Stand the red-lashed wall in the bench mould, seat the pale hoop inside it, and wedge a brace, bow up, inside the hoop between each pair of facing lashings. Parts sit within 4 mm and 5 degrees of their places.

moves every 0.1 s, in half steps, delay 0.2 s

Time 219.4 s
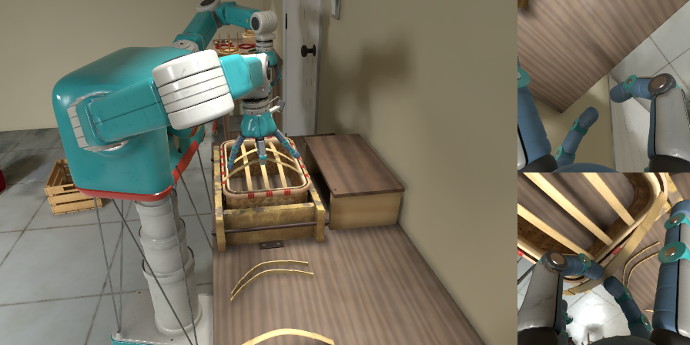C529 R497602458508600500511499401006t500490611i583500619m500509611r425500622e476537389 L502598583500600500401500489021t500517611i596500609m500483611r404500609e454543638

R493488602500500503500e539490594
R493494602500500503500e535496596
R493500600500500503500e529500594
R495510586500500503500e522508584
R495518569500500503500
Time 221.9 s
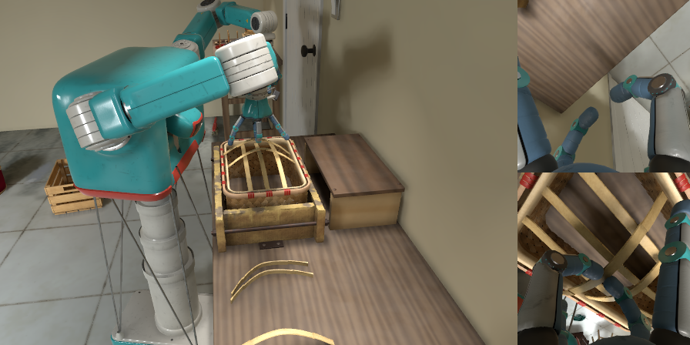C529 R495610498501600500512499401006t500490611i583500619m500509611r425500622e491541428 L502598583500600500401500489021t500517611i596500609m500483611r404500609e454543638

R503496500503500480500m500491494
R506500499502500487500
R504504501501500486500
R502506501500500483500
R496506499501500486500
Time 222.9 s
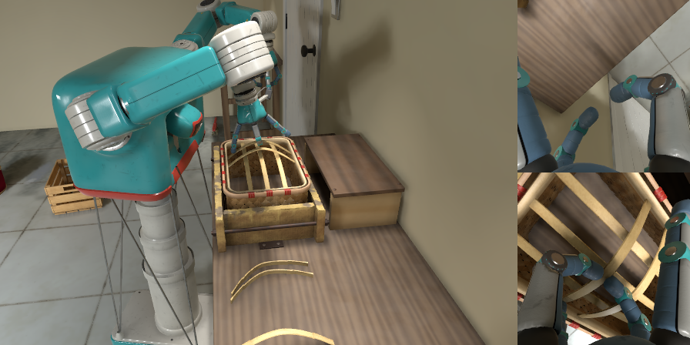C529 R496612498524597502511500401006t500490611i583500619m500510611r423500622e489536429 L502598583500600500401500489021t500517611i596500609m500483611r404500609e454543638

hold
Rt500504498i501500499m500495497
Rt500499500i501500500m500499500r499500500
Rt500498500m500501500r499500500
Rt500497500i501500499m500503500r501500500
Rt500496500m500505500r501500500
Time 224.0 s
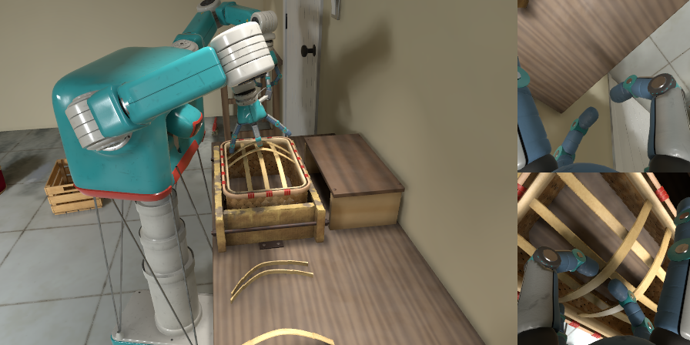C529 R495612498523597502511499401020t500484611i590500614m500517611r415500616e489536429 L502598583500600500401500489021t500517611i596500609m500483611r404500609e454543638

R497488500i506500495
R497474500i503500497r497500497
R500466483i503500497
R503468450500500503500r499500499
R505478421r497500497e483486420
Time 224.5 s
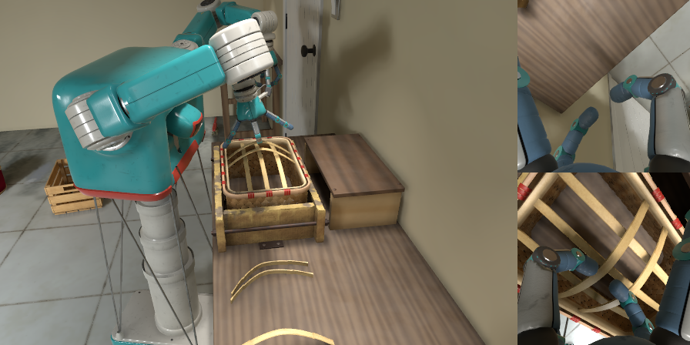C529 R495607495523597502511499401021t500483611i595500610m500517611r406500611e488534427 L502598584500600500401500489021t500517611i596500609m500483611r404500609e454543638

R505494401499500504500r497500497e478494403
R503506392499500504500r497500497
R503514392499500504500
R503516392
R503516392500500503500
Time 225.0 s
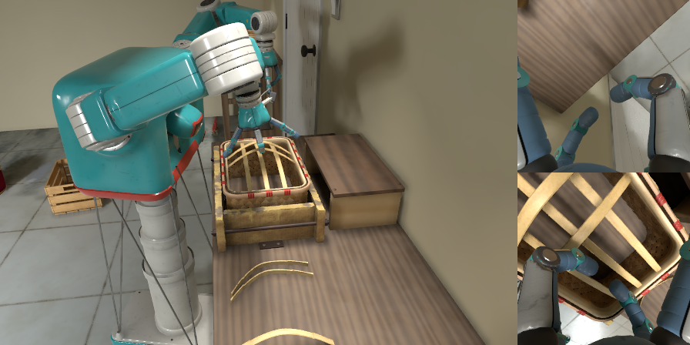C529 R497607470519598502511500401021t500483611i596500609m500517611r406500611e482534400 L502598583500600500401500489021t500517611i596500609m500483611r404500609e454543638

R503516392e441516408
R505518394498500503500e437514415
R505520394498500503500e433520422
R505522394e430522430
R505522394500500503500e427520437
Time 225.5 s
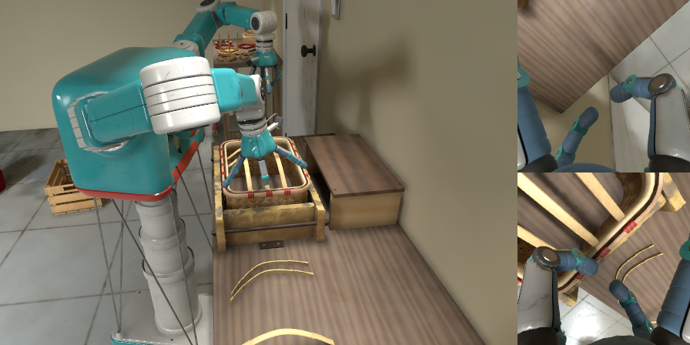C529 R499613441517599502512500401021t500483611i596500609m500517611r406500611e465540375 L502598583500600500401500489021t500517611i596500609m500483611r404500609e454543638

R505522394
R504522395499500502500
R504524395499500502500
R507526395499500502500
R507526395499500504500
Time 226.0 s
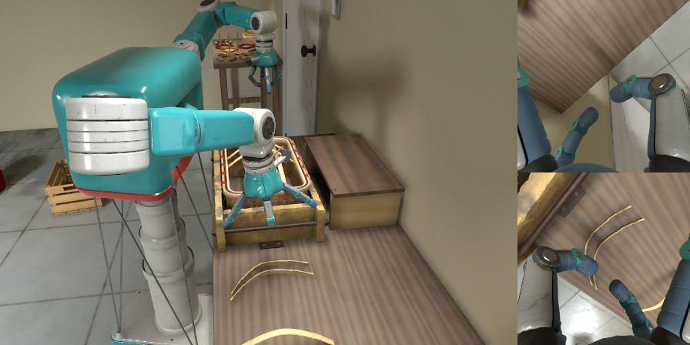C529 R500620411514599502512500401021t500483611i596500609m500517611r406500611e445545360 L502598583500600500401500489021t500517611i596500609m500483611r404500609e454543638

R504528395
R504530395499500502500e464508488
R504532398499500502500e476508492
R506534399499500502500e485512494
R504538405499500504500e494514495
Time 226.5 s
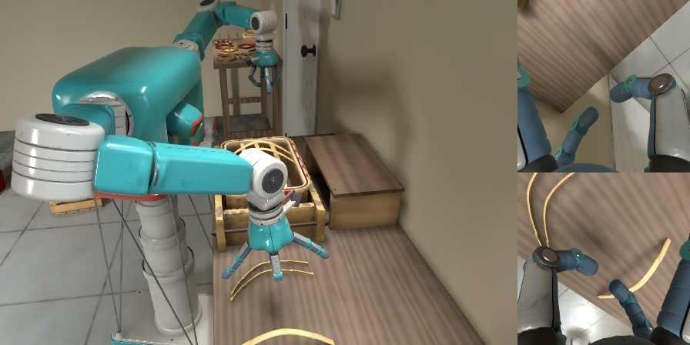C529 R502628382512599501511500401021t500483611i596500609m500517611r406500611e434548355 L502598583500600500401500489021t500517611i596500609m500483611r404500609e454543638

R503538420
R502538447
R502534474499500502500
R500524493
hold
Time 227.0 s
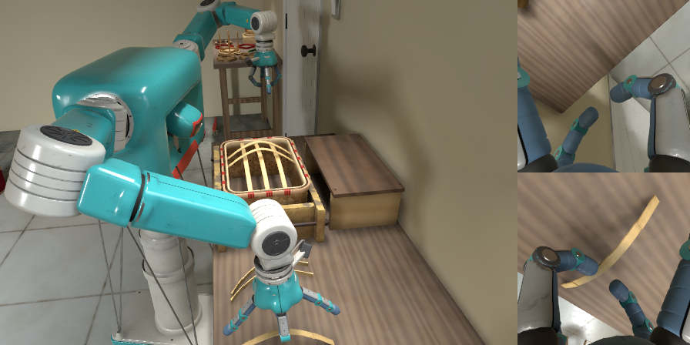C529 R503639364509600501512500401021t500483611i596500609m500517611r406500611e435553355 L502598583500600500401500489021t500517611i596500609m500483611r404500609e454543638

hold
hold
hold
R497502500502500491500
R497506500502500484500t500504500m500496500r497500498
R496506499501502486500m500495500
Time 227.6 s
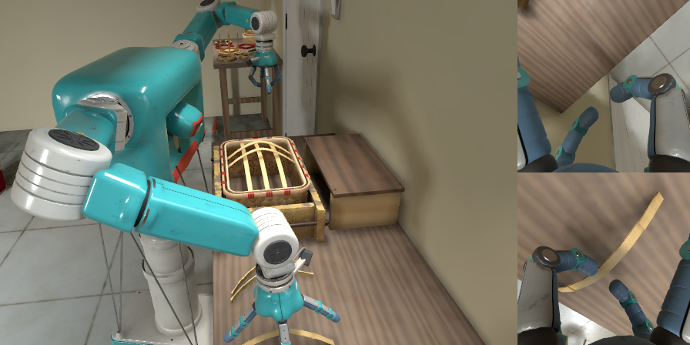C529 R503641364509600501512500401021t500483611i596500609m500517611r406500611e434553354 L502598583500600500401500489021t500517611i596500609m500483611r404500609e454543638

R499504502t500504500m500495500
R500502500500500497500t500504501m500495500
Rt500504501m500495500
Rt500504500m500495500
Rt500501498m500498498
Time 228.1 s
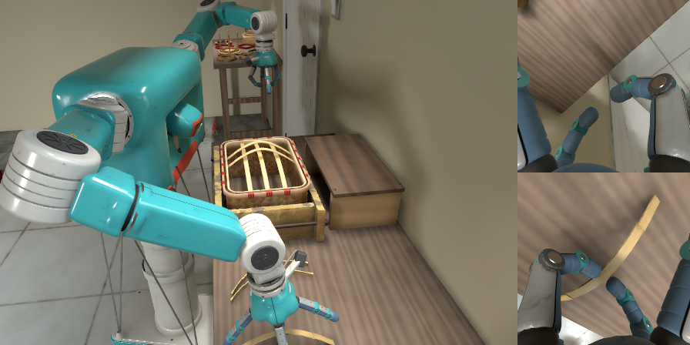C529 R503643364518598502511500401010t500489611i596500609m500512612r404500609e432554354 L502598583500600500401500489021t500517611i596500609m500483611r404500609e454543638

Rt500503497i498500502m500494495r503500502
Ri496500503r505500504
R500496500t500504498i495500504r505500504
R499482502i495500504m500495497r504500503
R500464507i496500503r504500503
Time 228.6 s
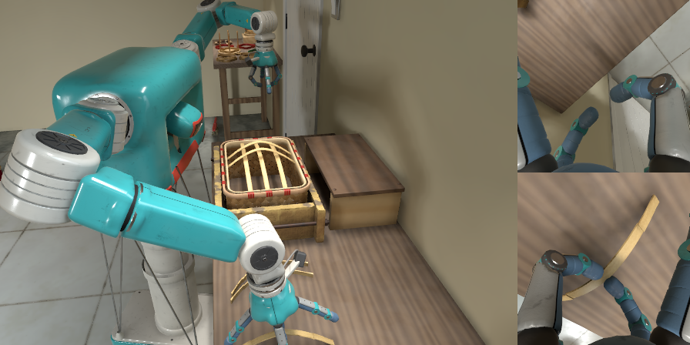C529 R503643364518598502511500401006t500490611i593500611m500510611r407500611e432553354 L502598583500600500401500489021t500517611i596500609m500483611r404500609e454543638

R498444523500500503500t500504497i496500503m500493496r505500503
R498432543i495500504r505500503
R495430566500500503500t500505497i495500504m500492495r504500503
R493436585499500504500t500506496i494500504m500491494r503500502
R493442595499500504500i496500502m500490493r504500503e523480510
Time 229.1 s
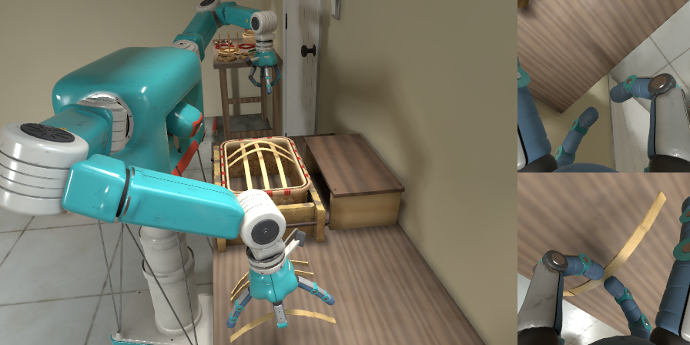C529 R503630371516599502511500401006t500490611i587500616m500510611r414500615e429549354 L502598583500600500401500489021t500517611i596500609m500483611r404500609e454543638

R493450600499500504500t500507495i497500502m500489493r506500503e533480512
R493456602i496500502r506500503e539482514
R492460604500500503500i496500502r506500503e548482519
R493462605502500504500
R493464605499500504500i497500501m500489492r503500502
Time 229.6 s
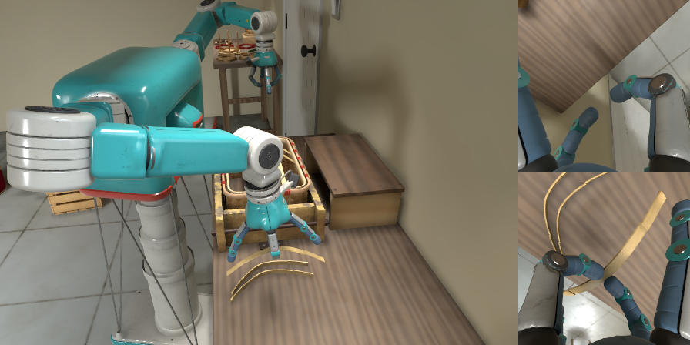C529 R501616398513599501511499401006t500491611i581500620m500510611r420500619e438544358 L502598583500600500401500489021t500517611i596500609m500483611r404500609e454543638

R492468607499500504500
R492470607i497500501r502500501
R492472607500500503500e573474553
R492474607500500503500e575472564
R493476610500500503500e573474570
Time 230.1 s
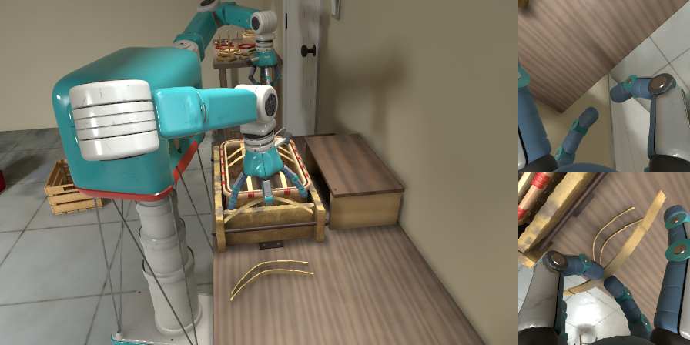C529 R499608427510599500511499401006t500491611i576500621m500510611r424500622e457538369 L502598583500600500401500489021t500517611i596500609m500483611r404500609e454543638

R493478610500500503500e569478577
R494480608500500503500e565480584
R492482607500500503500e558482589
R491482608502500504500e552486594
R491484611e545488599
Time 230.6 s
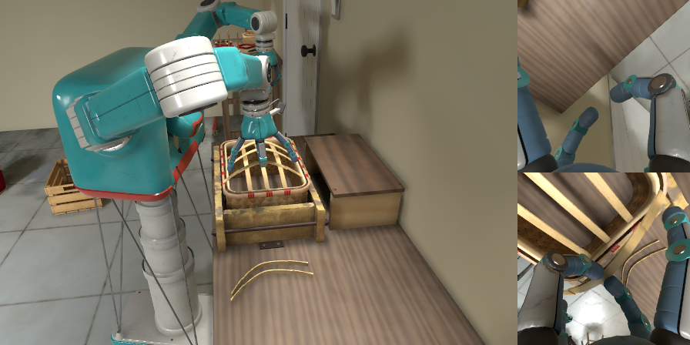C529 R497602457507600500511499401006t500491611i576500622m500510611r425500622e476532392 L502598583500600500401500489021t500517611i596500609m500483611r404500609e454543638

R493488610500500503500e539492602
R493492610500500503500e532496604
R493496610500500503500
R491500608500500503500
R492510597500500503500
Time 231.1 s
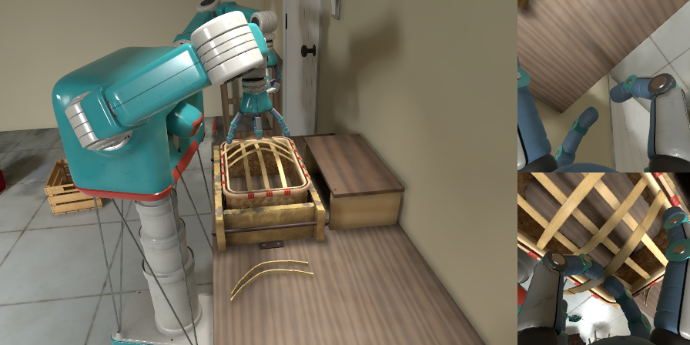C529 R494600487504600500511500401006t500491611i576500622m500510611r425500622e486530420 L502598583500600500401500489021t500517611i596500609m500483611r404500609e454543638

R494518581500500503500
R496520555500500503500
R497520530
R499512512502500501500
hold
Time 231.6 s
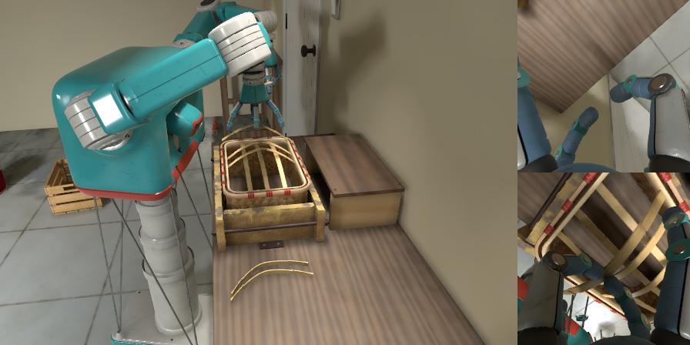C529 R493604509501600499511499401006t500491611i576500622m500510611r425500622e488535439 L502598584500600500401500489021t500517611i596500609m500483611r404500609e454543638

R497498500
R497498500
R498500499
R498508499496500499500
R497518500493500500500
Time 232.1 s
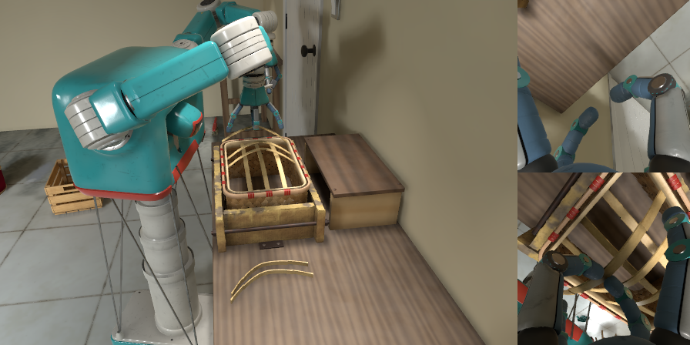C529 R493606510501600500511500401006t500491611i576500622m500510611r425500622e488535439 L502598583500600500401500489021t500517611i596500609m500483611r404500609e454543638

R499518502493500500500
R500514500
R504506501
R507500500501500498500
R504498501502500487500
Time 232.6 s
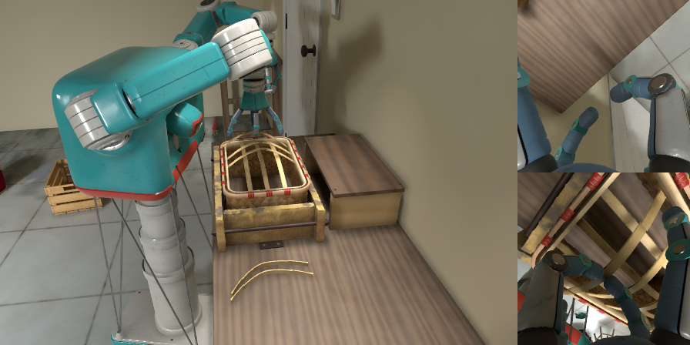C529 R493610510501600496510496401006t500491611i576500622m500510611r425500622e488537442 L502598583500600500401500489021t500517611i596500609m500483611r404500609e454543638

R503496500504500475500
R504496501501498478500
R506498502501500486500
R504504501501500486500
R500506500502500484500e488480509
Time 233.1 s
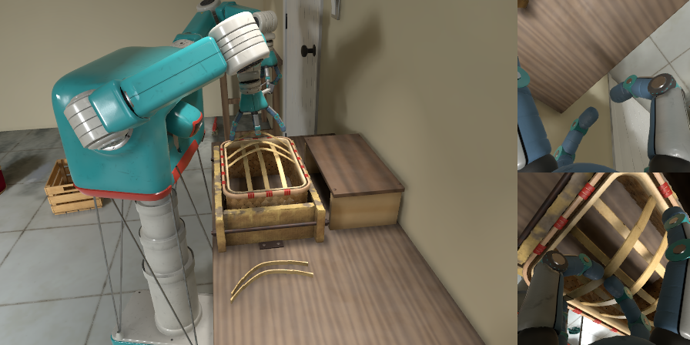C529 R495610510514599497511496401006t500491611i576500622m500510611r425500622e487533443 L502598583500600500401500489021t500517611i596500609m500483611r404500609e454543638

R496506499501500486500t500506496m500490492
R494506498500500490500t500507495m500488491
R496504499
R497500500502500501500
R497498500
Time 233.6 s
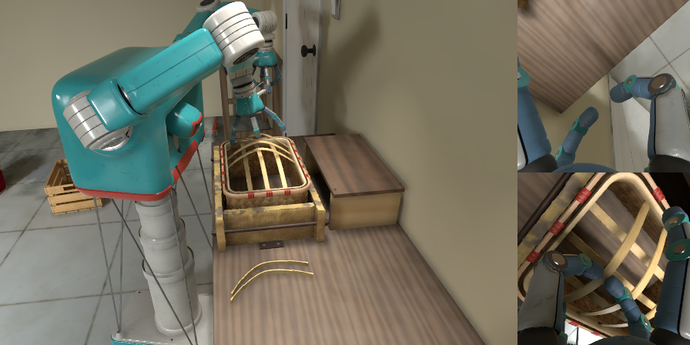C529 R494612510525597498510496401006t500490611i576500622m500510612r423500621e485530445 L502598583500600500401500489021t500517611i596500609m500483611r404500609e454543638

Rt500506496m500490493
Rt500505497m500492494
Rt500503498i501500500m500494496r499500500
Rt500502498m500496497
Rt500501499m500498499
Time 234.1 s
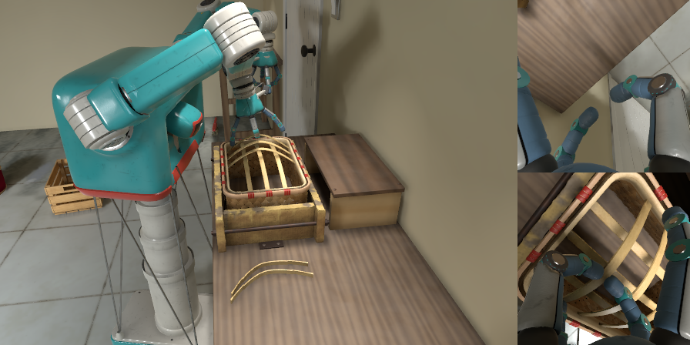C529 R494612510524597499510496401006t500490611i576500622m500510612r424500622e485530444 L502598583500600500401500489021t500517611i596500609m500483611r404500609e454543638

Rt500499500i499500500m500501500r501500500
Rt500498500m500502500
Rt500496500m500504500
Rt500495500m500505500
Rt500495500i509500495m500506500r490500495
Ri512500494r486500492
Ri515500491r486500492
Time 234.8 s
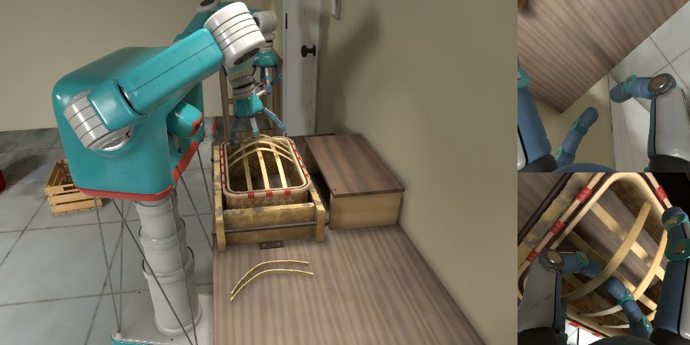C529 R494612510524597499510496401015t500485611i576500621m500514612r424500621e485530444 L502598583500600500401500489021t500517611i596500609m500483611r404500609e454543638

Rr489500492
R497496500i509500494r493500494
R498482499i506500495r495500496
R500466497499500502500i505500496
R500458493500500513500
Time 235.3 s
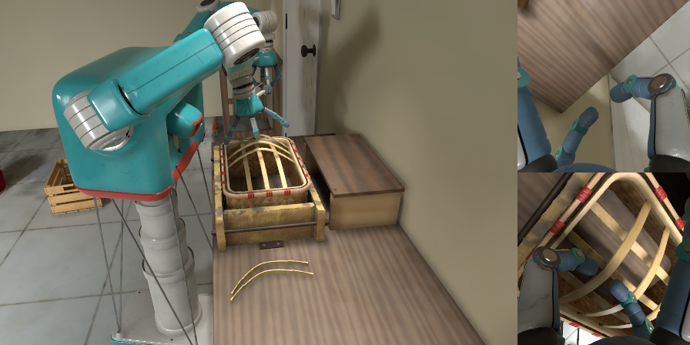C529 R494611510524597499510496401021t500483611i593500611m500517612r407500611e485530444 L502598583500600500401500489021t500517611i596500609m500483611r404500609e454543638

R502456487502500521500
R504460481501500526500
R503464482501500526500
R502474487503502520500
R502482491502502511500
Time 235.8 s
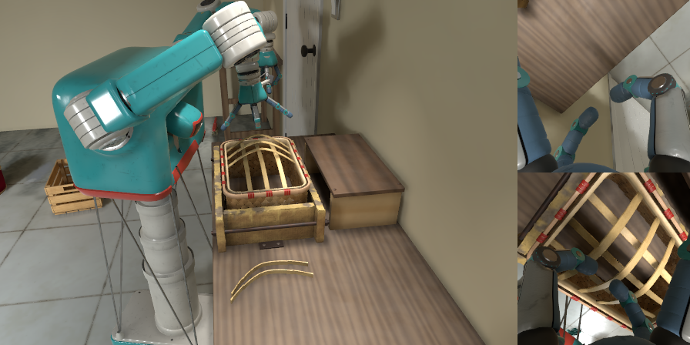C529 R494601507508600499511498401021t500483611i597500608m500517612r404500609e486530436 L502598583500600500401500489021t500517611i596500609m500483611r404500609e454543638

R499490494500500507500
hold
hold
hold
Rt500493505i496500503m500506505r503500502
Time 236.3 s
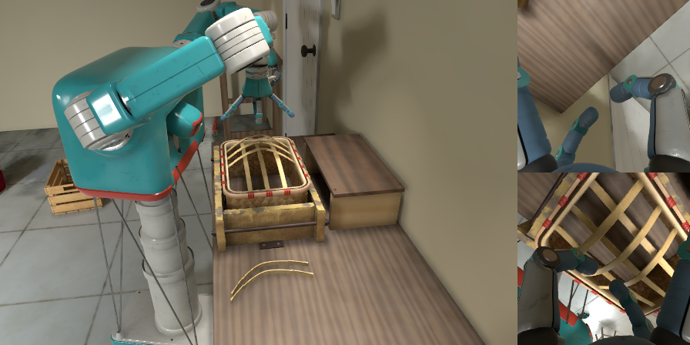C529 R495598505500600500510500401021t500483611i597500608m500517612r404500609e487531434 L502598583500600500401500489021t500517611i596500609m500483611r404500609e454543638

Rt500480512i489500509m500523513r510500508
Rt500457513i482500512m500540513r518500511
Rt500456507i480500512m500547506r519500511
Rt500467500m500532500r515500508
Rt500483497m500520497
Rm500508498
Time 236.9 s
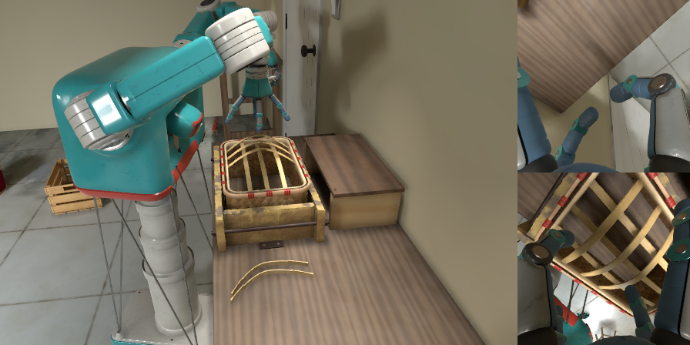C529 R495598505500600500510500400116t500435625i576500622m500565625r424500622e487531434 L502598583500600500401500489021t500517611i596500609m500483611r404500609e454543638

hold
R498496499t500503500i495500500m500497499r505500500
R498490486t500512500i487500500m500489500r512500500
R498484469t500512500m500489500
R499488444500502500500t500510499i489500499m500490499r510500499
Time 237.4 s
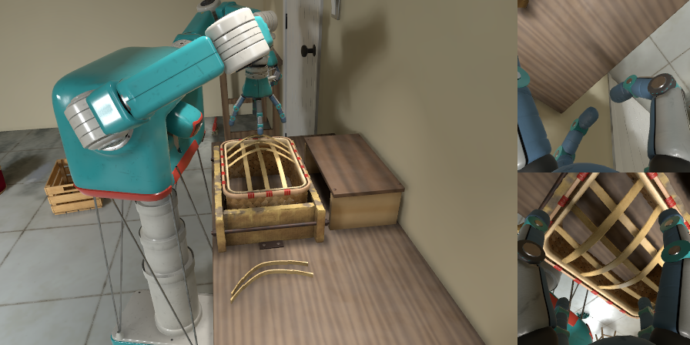C529 R495598505500600500510500401126t500430624i570500624m500569624r431500624e487531433 L502598583500600500401500489021t500517611i596500609m500483611r404500609e454543638

R502498421500506500500t500506499i489500499m500490499r510500499
R501510403500510500500t500505500i488500500m500489500r511500500
R499516394500512500500t500505500i487500500m500488500r512500500
R499520392500514500500t500505500i487500500m500488500r512500500e472502404
R501524393498516499500t500507500i488500500m500488500r512500500
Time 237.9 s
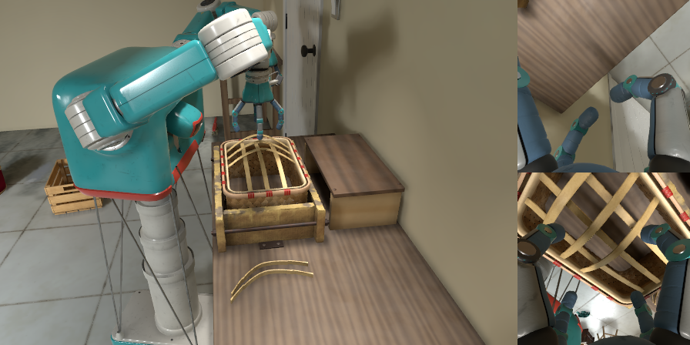C529 R495598485500600500505500400094t500445623i551500623m500552623r448500623e484531411 L502598583500600500401500489021t500517611i596500609m500483611r404500609e454543638

R499526394498516499500t500508500i488500500m500488500r512500500
R499528394499516502500t500509500i488500500m500488500r512500500
R501532396499518502500t500509500i488500500m500488500r512500500
R501534396500518500500t500512500i488500500m500488500r512500500
R500536397500518500500t500512500i488500500m500488500r512500500e444522425
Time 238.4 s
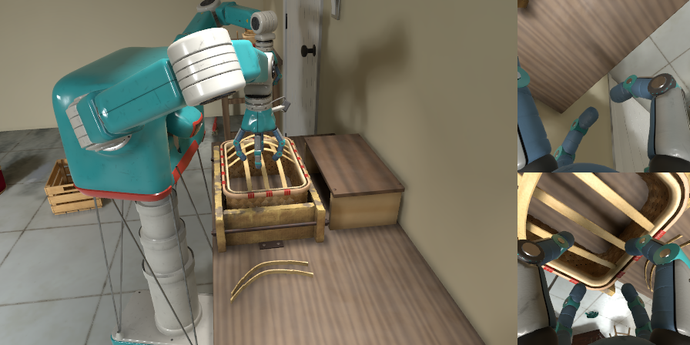C529 R496606455500600500490500401065t500456623i533500623m500535623r465500623e473535386 L502598583500600500401500489021t500517611i596500609m500483611r404500609e454543638

R499540399498518499500t500512500i489500500m500488500r512500500e442520434
R499546402498518499500t500512500i495500500m500494500r506500500e445528441
R501550406500520500500t500512500i496500500m500495500r505500500e447530448
R502560411500522500500t500501500i496500499m500496499r504500499e456530459
R501568423497522500500t500504498i490500496m500490496r510500496
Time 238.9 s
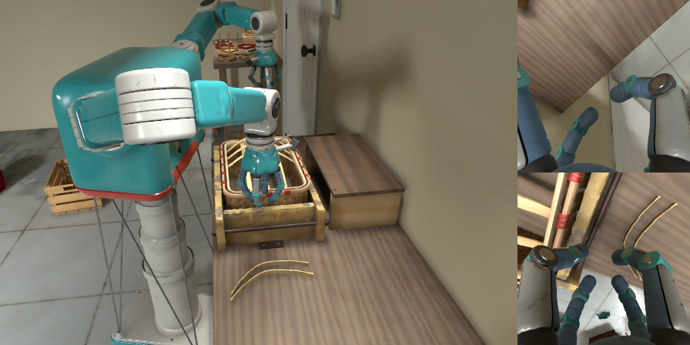C529 R496618427500600500472500404033t500474623i520500623m500520624r480500624e458542368 L502598583500600500401500489021t500517611i596500609m500483611r404500609e454543638

R500574450497516500500t500502499i499500499m500498499r502500499
R500574477500508500500t500507498i495500498m500494498r506500498
R499560494t500509497i492500496m500491496r509500496
R497538500t500510496i488500494m500487493r513500493
R499516502t500496502i505500502m500505502r495500502
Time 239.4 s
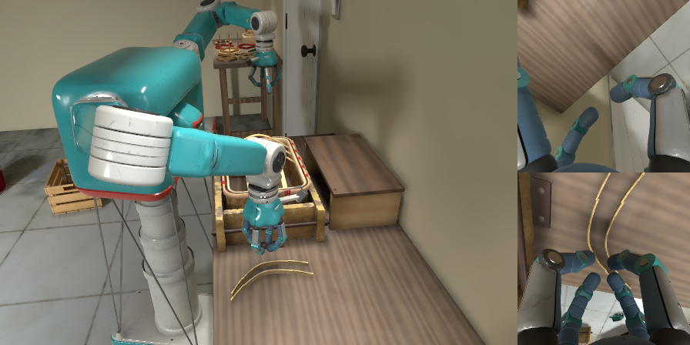C529 R497637413499600500459500409018t500481622i513500621m500513621r487500621e456551363 L502598583500600500401500489021t500517611i596500609m500483611r404500609e454543638

Rt500496504i510500505m500510505r490500505
hold
Rt500500501m500505502
R498498499
R497506498r499500500
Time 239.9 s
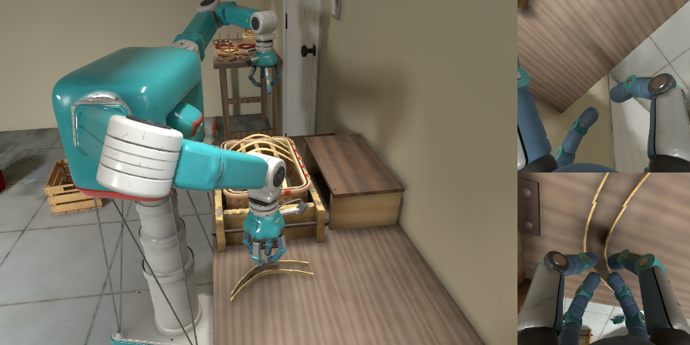C529 R497641413500600500459500409021t500482623i517500623m500516623r484500623e457553364 L502598583500600500401500489021t500517611i596500609m500483611r404500609e454543638

R496516495
R496522495
R497524498
R498520499
R500516500
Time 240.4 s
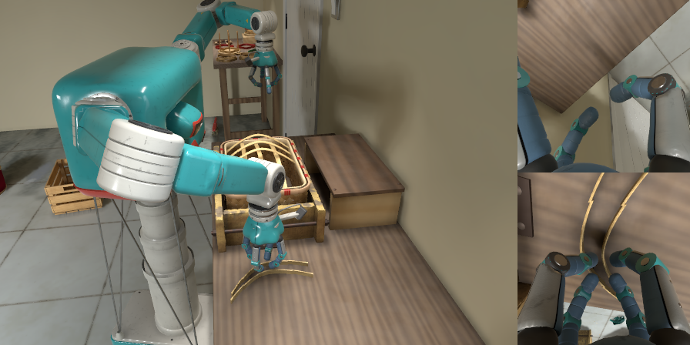C529 R496645412500600500459500409021t500483623i518500623m500517623r483500623e457555363 L502598583500600500401500489021t500517611i596500609m500483611r404500609e454543638

hold
hold
hold
R498504499
R498510499
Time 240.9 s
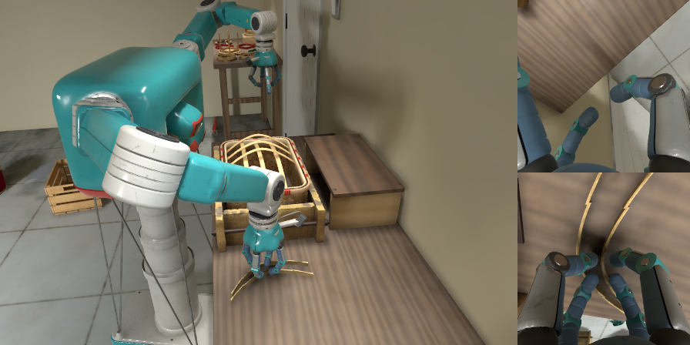C529 R496648412500600500459500409021t500483623i518500623m500517623r483500623e458557364 L502598583500600500401500489021t500517611i596500609m500483611r404500609e454543638

R500510500
R499508502t500504500i496500500m500495500r504500500
R499506502t500505500i495500500r505500500e508496506
R500504500t500505500i495500500m500494500r505500500e506500505
R500500500t500505500i494500500m500494500r506500500e502504501
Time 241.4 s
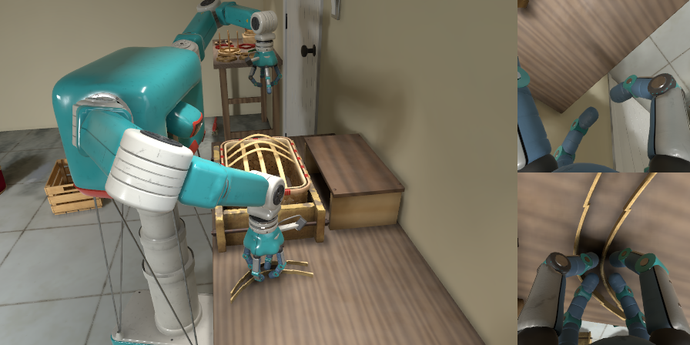C529 R496651412500600500459500409016t500486623i515500623m500515624r485500623e459558364 L502598583500600500401500489021t500517611i596500609m500483611r404500609e454543638

Rt500505500i495500500m500494500r506500500e500502500
Rt500505500i495500500m500494500r506500500
R497500500t500501499i498500499m500497499r503500499
Rt500504497i494500496m500494496r507500496
Rt500506496i491500494m500491494r509500494
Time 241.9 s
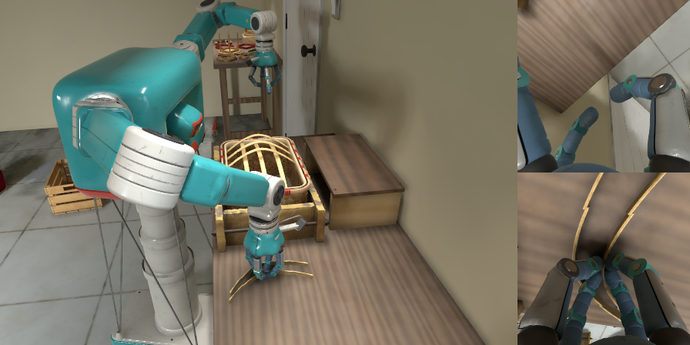C529 R497651412500600500459500409005t500490624i510500624m500509624r490500624e459558364 L502598583500600500401500489021t500517611i596500609m500483611r404500609e454544638

Ri492500496
hold
R498496499i494500497m500493496r508500496
R498484499
R500466500
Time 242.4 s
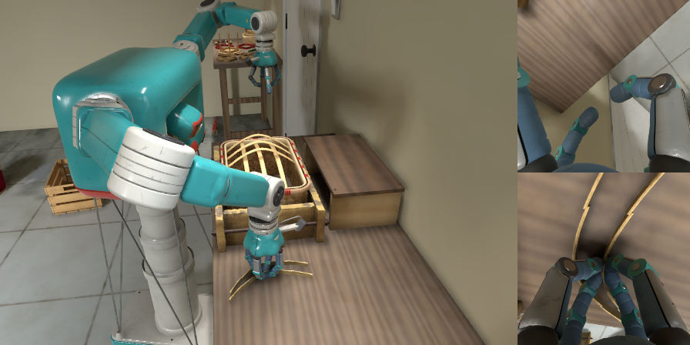C529 R496651412500600500459500409004t500491623i509500622m500508623r491500623e459558364 L502598583500600500401500489021t500517611i596500609m500483611r404500609e454544638

R505442496500506500500
R510426490500514500500
R524422475500524500500
R539426462500532500500
R546440452500534500500
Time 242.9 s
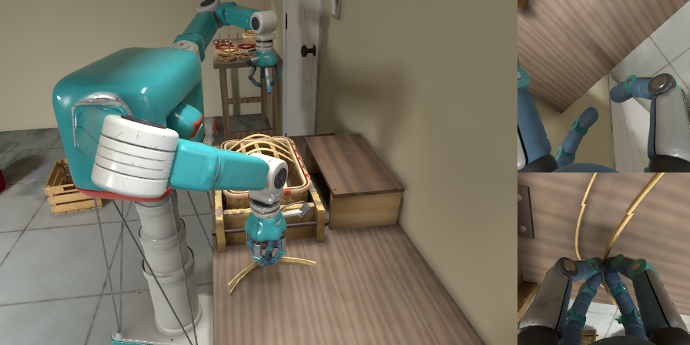C529 R499636409500600500450500413004t500491623i509500622m500508623r491500623e454551363 L502598583500600500401500489021t500517611i596500609m500483611r404500609e454544638

R547456450500536500500e496484502
R542486457500536500500e506492505
R534510465503532500500e510508503
R518516479516520499500
R504508491527508498500
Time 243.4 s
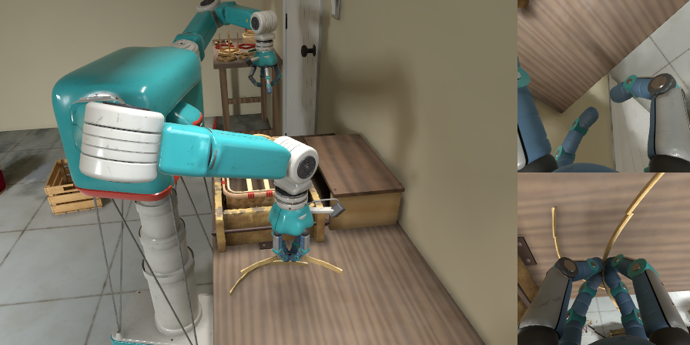C529 R511629397500600501425501434004t500491623i509500622m500508623r491500623e453548363 L502598583500600500401500489021t500517611i596500609m500483611r404500609e454543638

R498502496534502495500
R500500497535500494500
R500502497536500495500
R500502497536500495500
R498500496535500496500
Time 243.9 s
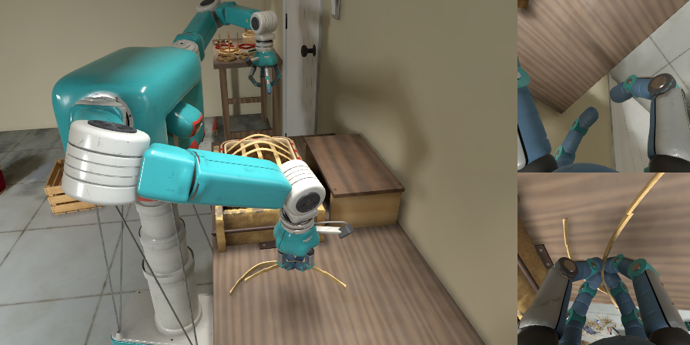C529 R512631397503595531423522440004t500491623i509500622m500508623r491500623e446553358 L502598583500600500401500489021t500517611i596500609m500483611r404500609e454543638

R497500498535500496500
R500502497536500495500i495499497m499493496r508499495
R500504497536500495500i495499497m499493496r509499495
R498504499535500496500i495499498m499493497r508499496
R498502499534500495500
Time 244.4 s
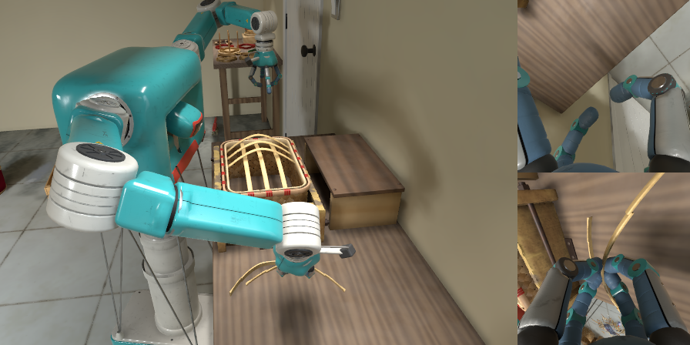C529 R512631396506579561424544452004t500491623i509500622m500508623r491500623e442561355 L502598583500600500401500489021t500517611i596500609m500483611r404500609e454543638

R498502499535500494500
R498502499536500495500i494499497m499493496r509499496
R498504499535500496500i494499497m499493496r509499496
R500504497535502496500i494499497m499493496r509499495e512536504
R500502497536502495500t500506497i494499497m499493496r509499495
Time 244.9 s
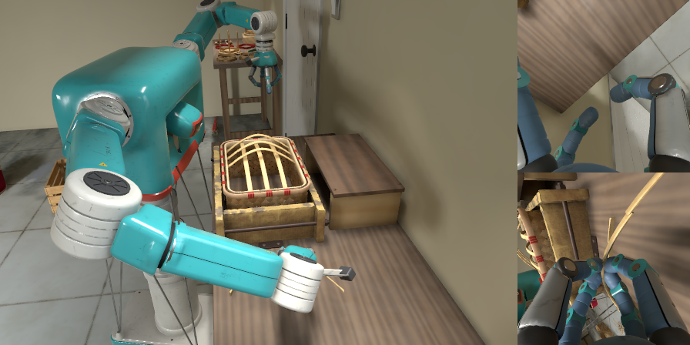C529 R512632397508554584426560469004t500491623i509500623m500508623r491500623e442571355 L502598583500600500401500489021t500517611i596500609m500483611r404500609e454543638

R498502499536500495500i495499497m499493496r509499495
R498504499534500495500i495499497m499493496r508499495
R500504500531500496500i495499497m499493496r508499495
R499506502525500496500i495499498m499493497r508499496
R497510500518500499500i495499498m499493497r509499496
